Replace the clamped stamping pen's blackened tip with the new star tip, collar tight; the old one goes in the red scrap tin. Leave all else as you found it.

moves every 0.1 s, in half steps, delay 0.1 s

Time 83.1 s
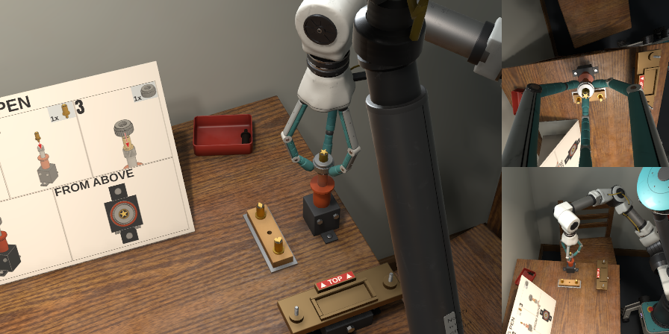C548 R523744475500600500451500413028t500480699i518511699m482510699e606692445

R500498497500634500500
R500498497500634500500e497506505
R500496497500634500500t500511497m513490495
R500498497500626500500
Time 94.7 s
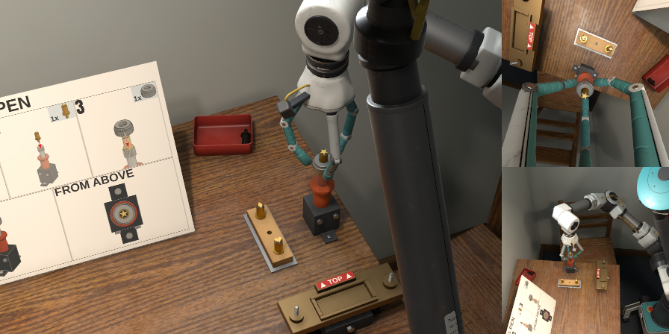C548 R523744475500600500451500587038t500475699i522513700m478513700e603705454

R498498499500412500500
R501496496500454500500
hold
hold
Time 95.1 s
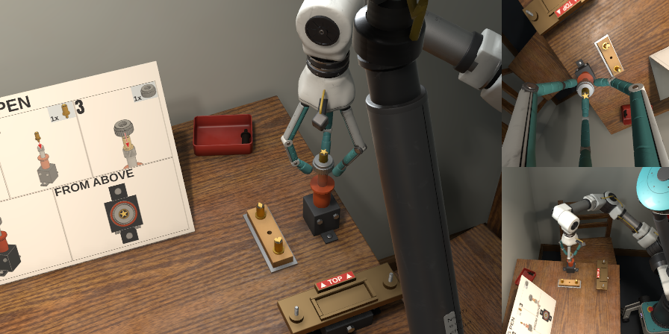C548 R523744475500600500421500562038t500475699i522513700m478513700e603705454

hold
Rt500502501i497499500m502499500
R498498496500502500500t500504501i495497500m504497500
R498498496500504500500t500504500
Rt500506500i499500500m504498500
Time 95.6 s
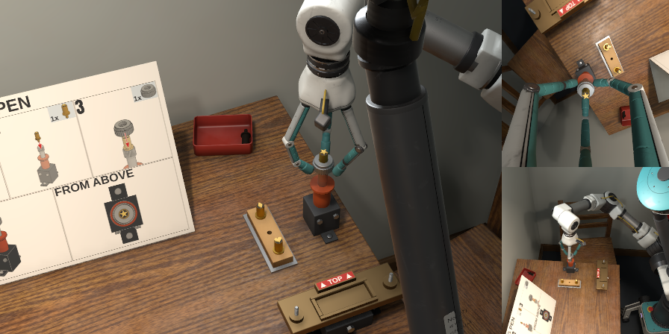C548 R523744475500600500422500562032t500478700i519511700m481511700e603705454

R500496497500508500500t500503499i497499499m503499499
R500496497500520500500t500507498i492495497m508496497
R500498497500556500500t500508497i488493496m510493496
R500498497500594500500
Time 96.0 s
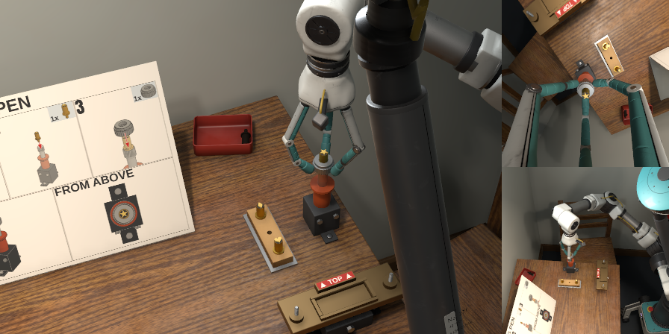C548 R523744475500600499427500569030t500479700i519510699m482511699e603705454

R500496497501620498500i488495497e505490493
R500496497501630498500
R500496497501634498500
R500498497502634501500e506486492
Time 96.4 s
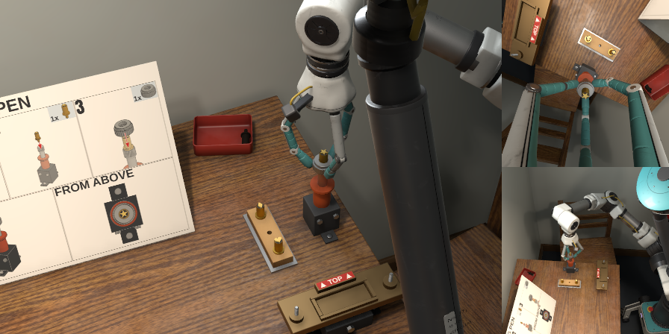C548 R523744475500600500489500599029t500479699i518510699m482510699e604703453

R500496497502634501500
R500496497500634500500
R500498497500634500500e499484492
R500498497500634500500
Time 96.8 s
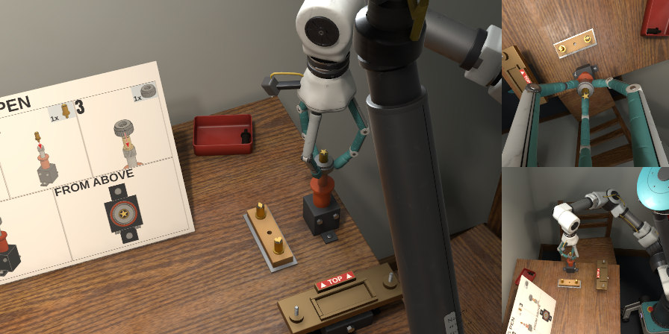C548 R523744475500600499572500570029t500479699i518510699m482510699e604700451

R500496497500634500500
R500498497500634500500e502484490
R500498497500634500500
R500496497501634498500
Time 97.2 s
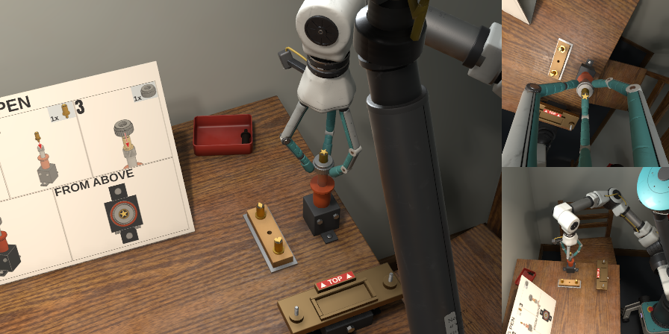C548 R523744475500600499600500506029t500479699i518511700m482510699e605696448

R500498497500634500500e502482487
R500496497500634500500
R500496497500634500500
R500498497500634500500e498498499
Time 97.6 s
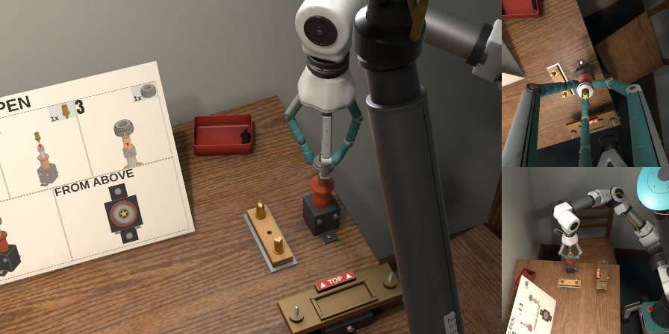C548 R523744475500600500566500425029t500479699i518511700m481510699e606692446

R500498497500634500500
R500496497500634500500e498508506
R500496497501634498500
R500498497501634498500e496502502
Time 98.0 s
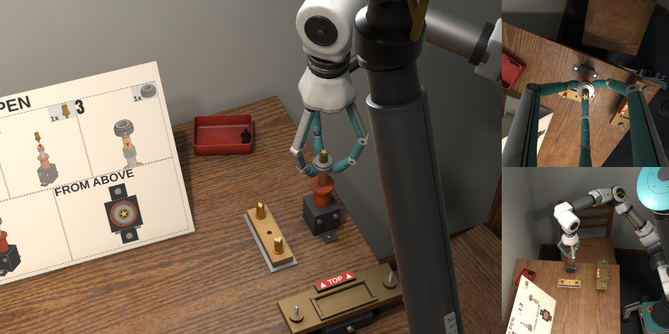C548 R523745475500600500491500400029t500480699i518511700m482510699e606692446

R500496497500634500500e499506504
R500498497500634500500
R500498497500634500500e497510508
R500496497500634500500
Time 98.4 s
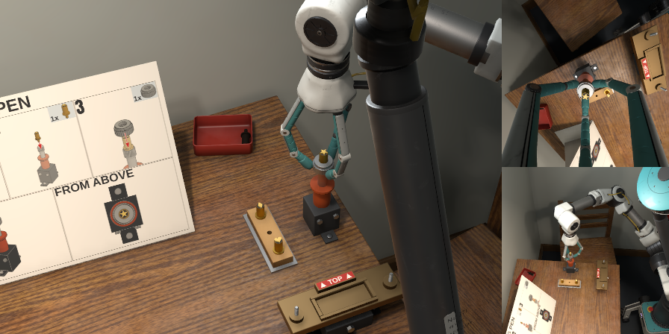C548 R523745475500600500428500431029t500480699i518511700m482511699e605692445

R500498497500634500500
R500496497500628500500
R500496497500590500500t500508498i488493496m511493497
R500496497500546500500
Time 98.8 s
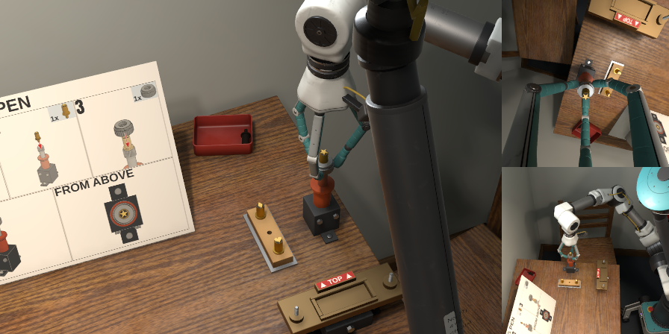C548 R523745475500600500400500502029t500480699i518511700m482511699e605690444

hold
Rt500509498i487493495m512493496
hold
Rt500507498i490495497m509494497
